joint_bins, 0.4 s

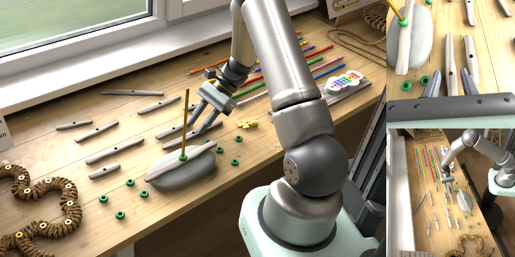R joints 83 52 -17 104 56 67 18, 125 -443 797, 63 27 -73, 39 -92 0, 37. Torso joints 504. Base. Camera 449 481 1617, -24 -72 -65, -96 26 7

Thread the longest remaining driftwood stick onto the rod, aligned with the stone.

127 134 131 129 133 122 124 86 128 128 128 128
